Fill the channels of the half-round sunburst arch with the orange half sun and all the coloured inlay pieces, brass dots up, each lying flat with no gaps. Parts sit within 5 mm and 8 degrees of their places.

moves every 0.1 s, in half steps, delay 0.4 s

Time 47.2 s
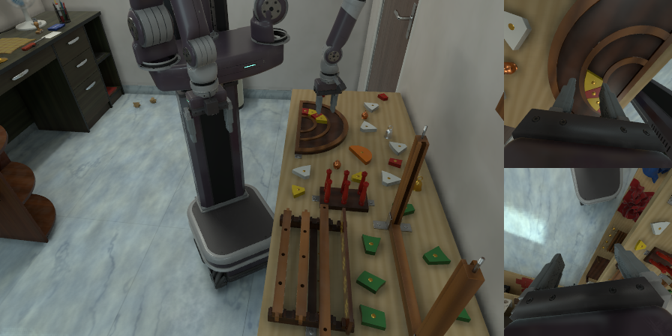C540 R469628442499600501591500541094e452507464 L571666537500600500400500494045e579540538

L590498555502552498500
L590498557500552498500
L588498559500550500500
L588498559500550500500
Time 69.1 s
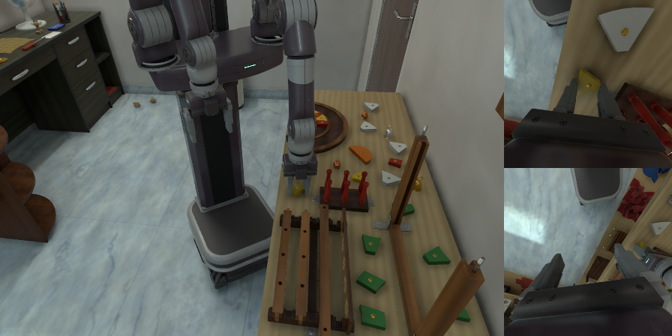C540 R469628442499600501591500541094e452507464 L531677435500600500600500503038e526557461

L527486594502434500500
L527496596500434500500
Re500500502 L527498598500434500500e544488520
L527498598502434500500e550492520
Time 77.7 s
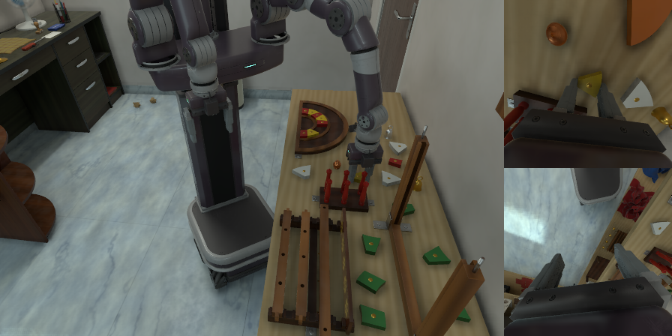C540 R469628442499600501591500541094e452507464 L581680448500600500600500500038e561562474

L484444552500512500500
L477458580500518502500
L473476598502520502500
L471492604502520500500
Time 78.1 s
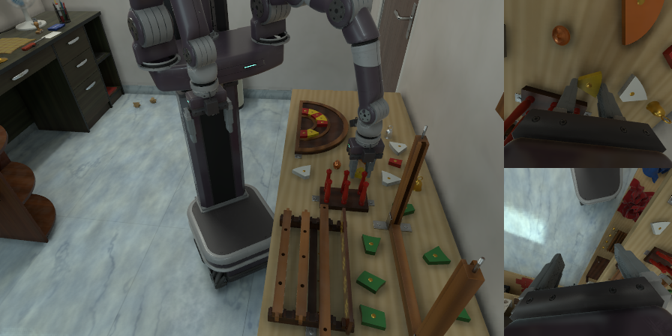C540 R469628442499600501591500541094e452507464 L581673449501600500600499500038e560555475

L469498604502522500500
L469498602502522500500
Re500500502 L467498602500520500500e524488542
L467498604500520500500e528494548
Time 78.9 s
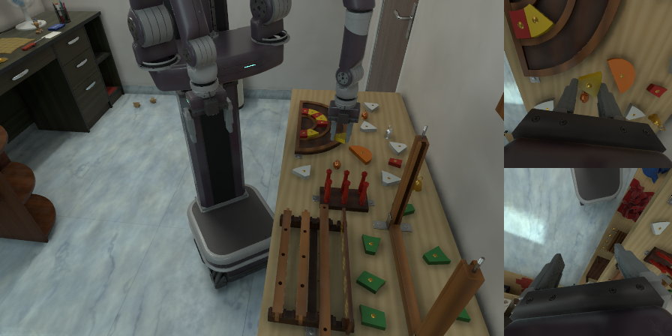C540 R469628442499600501591500541094e452507465 L570664486501600499596499472038e565539491

L478516568502516500500
L484526548502512498500
L492528526
L496524510500502500500
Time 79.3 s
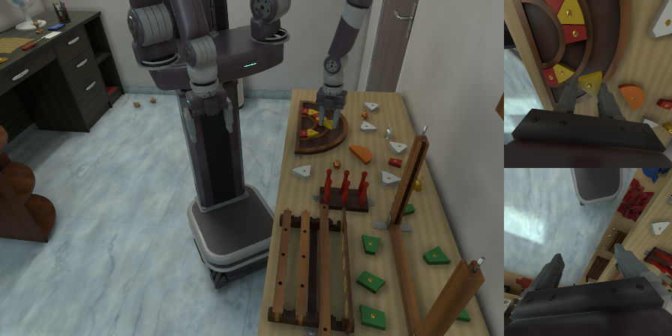C540 R469628442499600501591500541094e452507464 L564665508500600499591499458038e571539505

L496514504
hold
L498498500
hold
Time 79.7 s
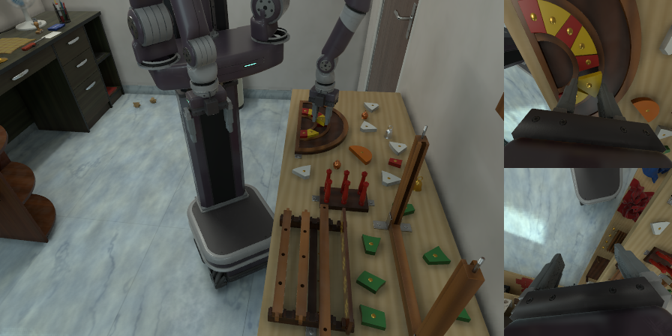C540 R469628442499600501591500541094e452507464 L561670519501600500586499450038e576545513

L498500500
L496508500500502498500
L496518500502504498500
L498518500
L498514500500500500500
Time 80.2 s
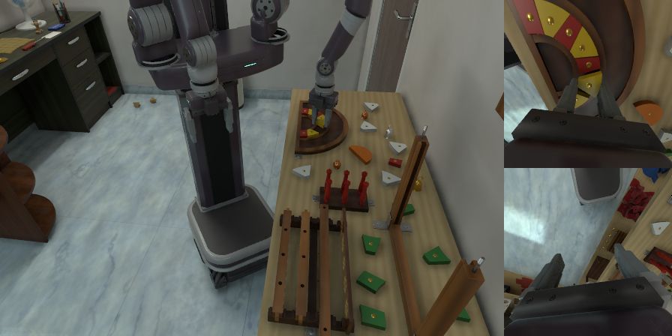C540 R469628442499600501591500541094e452507464 L561672519500600500586500450038e577548514

L500510502500496500500
L500506506500494500500
L500504504
L500504502500498500500
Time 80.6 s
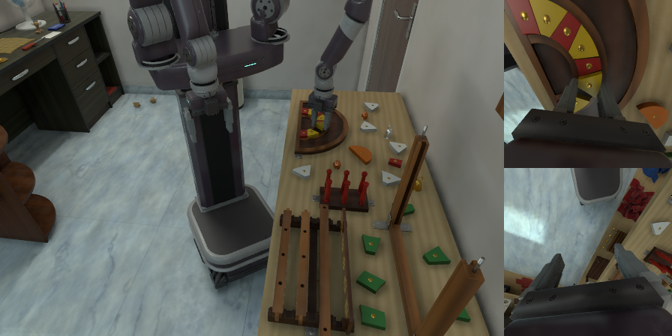C540 R469628442499600501591500541094e452507464 L561675519501600500585500448038e577552512

L500502502500498500500
hold
hold
L498500500
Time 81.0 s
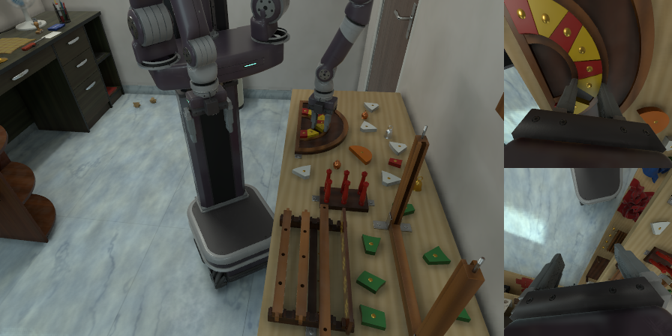C540 R469628442499600501591500541094e452507464 L561677519500600500587500450038e578553513

L498500500500500500510
L498500500500500500507
R496500500500502500500 L498496500
R482502504500516500500 L498484500
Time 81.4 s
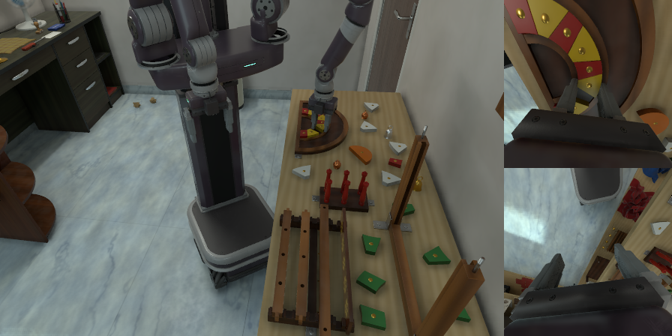C540 R469628442499600501591500541094e452507464 L561677519500600500587500451038e578554513

R462506508500532500500 L500468500
R442512510500550498500 L508452492
R424518511500564500500 L520444480
R418520511500570500500 L542454460
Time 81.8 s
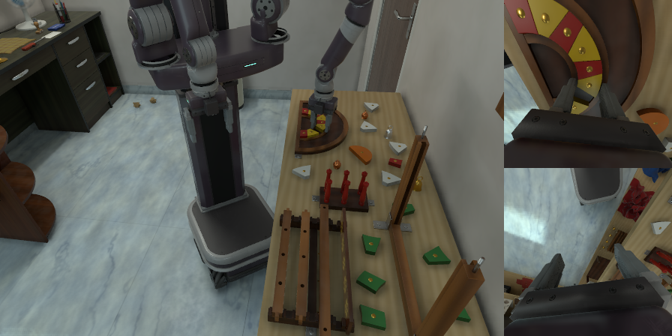C540 R467628443499600501593500536094e452507464 L561676519500600500587500451045e578552513

R418520513500572500500 L562472440
R418518513498572500500 L572488431
R422518511498570502500 L574496433500498500500
R434514512500558502500 L560498446
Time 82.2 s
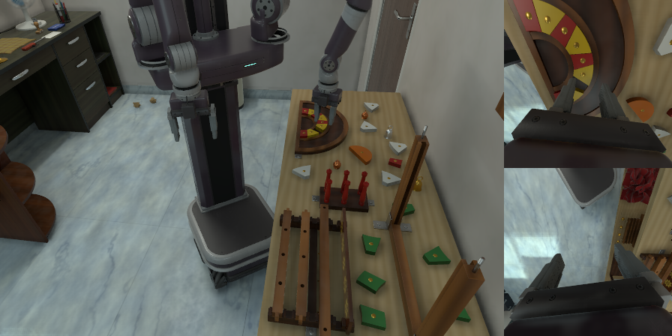C540 R455632445500600501600500499094e447507462 L565667516501600500587500451045e576543512

R448512510500544500500 L546498460
R456512510500538500500 L540498464
R454512512500536500500 L540498462500500498500
R440516512498534500500 L552500452
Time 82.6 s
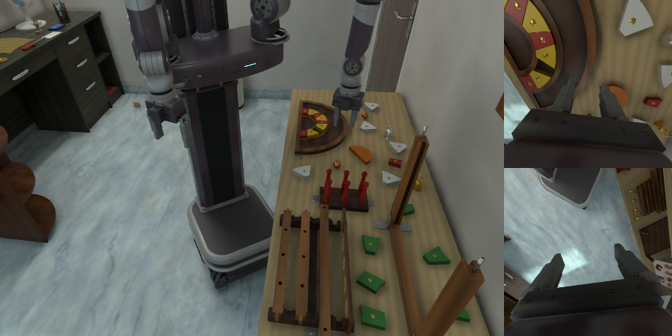C540 R439635447500600501586500449094e437509459 L580664502500600500588500452045e574538505

R424520513498530500500 L566500438
R418520515500518502500 L572498433
R416520515 L574498431498498500500
R416522513 L572498433
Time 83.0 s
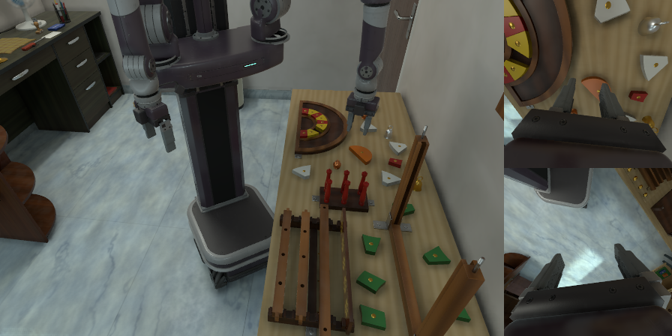C540 R429638449501600501567500426094e429511460 L590664493500600500588500452045e576540501

R418522517 L566498438
R420520517 L550498452
R426518515 L534498468
R440514514 L516498486
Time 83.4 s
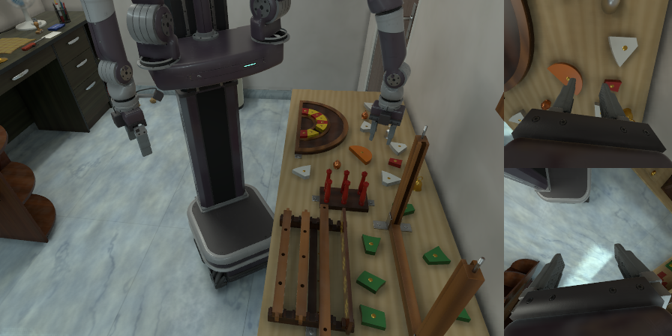C540 R410642452501600500558500419094e414516463 L608664476500600500588501453045e578548495

R458510510 L504500498
R478504506
hold
R498500502
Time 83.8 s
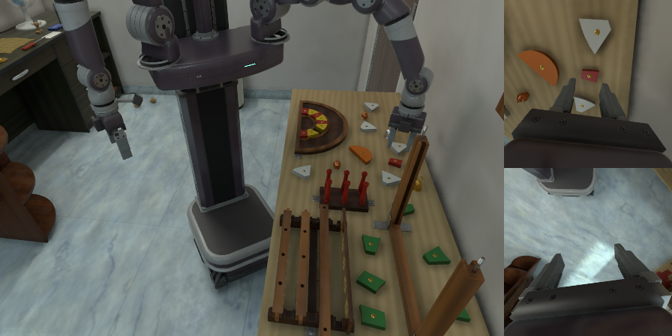C540 R396646454501600500558500419094e404519463 L616664468500600500588500453045e579554493

hold
L498500500500500498508
L498514500
L498530502
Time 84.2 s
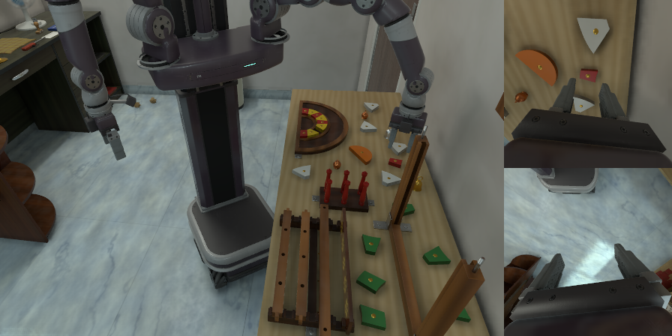C540 R392647455501600500559500419094e400521464 L616664468500600500588500453045e579555493

L500542502
L500546500500500500500
L500542502
L498534502
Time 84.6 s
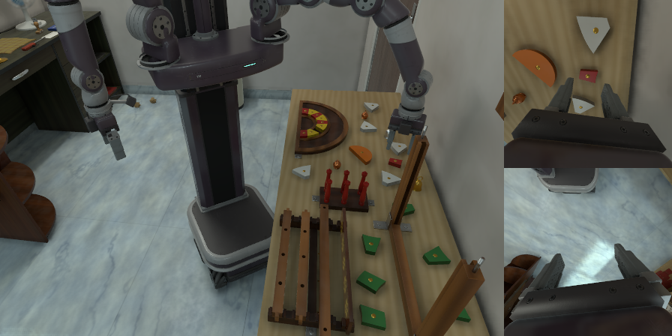C540 R392647455501600500559500419094e400521464 L616667468501600500588499453053e579556492

L498524502
L498516502
hold
L500500500
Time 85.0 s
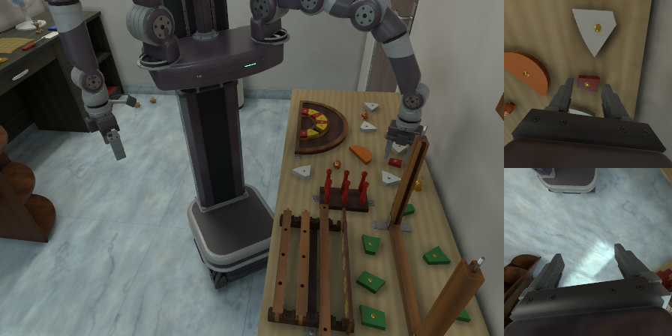C540 R392647455500600500559500419094e400521464 L616677468500600500588500453053e580567492

L500498500
hold
L500498502500500500482
hold
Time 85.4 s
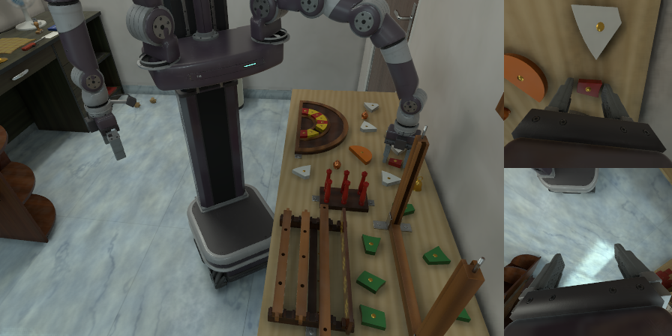C540 R392647455500600500559500419094e400521464 L616680468501600500588500453053e580569492

hold
hold
L498496500500500500495
L498488500
L498478502
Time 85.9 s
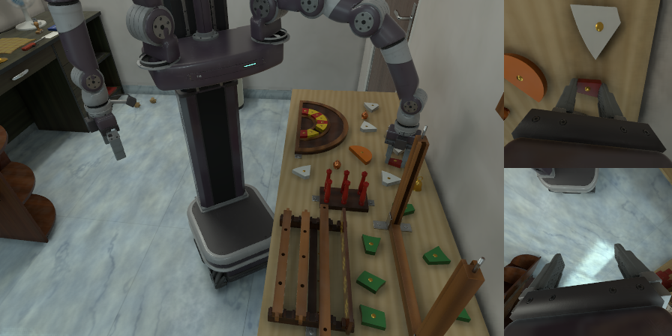C540 R392647455500600500559500419094e400521464 L617680468500600500588500453040e580569492

L498464504
L494452506500496500500
L484446514500474500500
L470448524500450500500
L458460534500436502500
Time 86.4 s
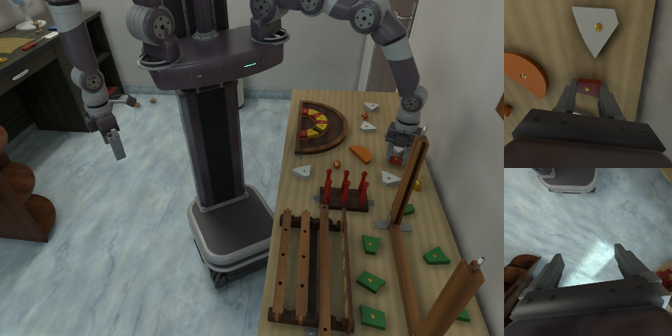C540 R392647455500600500559500419094e400521464 L616677468501600500588500453040e580567492

L448476542500430502500
L446490546500428502500
L444496548502428502500
L444498548502430502500
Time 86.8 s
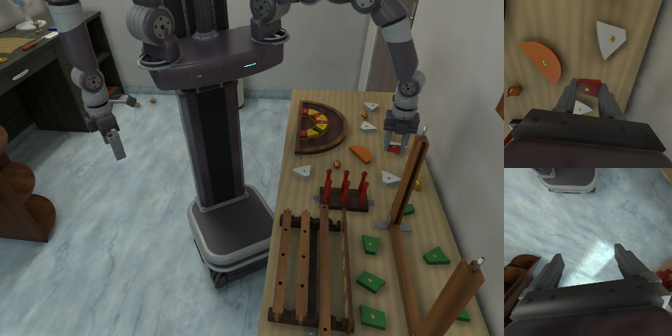C540 R392647455500600500559500419094e400521464 L611665473501600500599499483040e578551494

L444498546500430500500
L444500546500428500500
L444498546500428502500
L444498546500428502500
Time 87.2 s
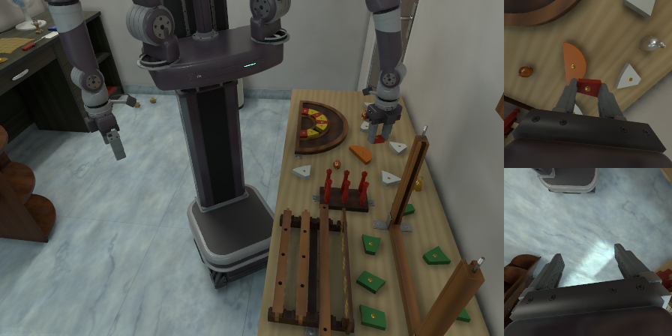C540 R392647455500600500559500419094e400521464 L599664483501600500593499536040e576544497

L444498546500428500500
L446498546500430500500
L446498546502430500500
L444498546500428500500
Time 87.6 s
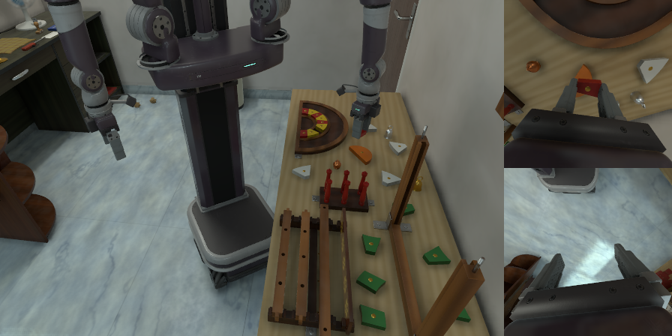C540 R392647455500600500559500419094e400521464 L586664492500600500560500580040e574540500

L442500546500428500500
L444500546500430502500
L446500546500430502500
L450506542500434500500
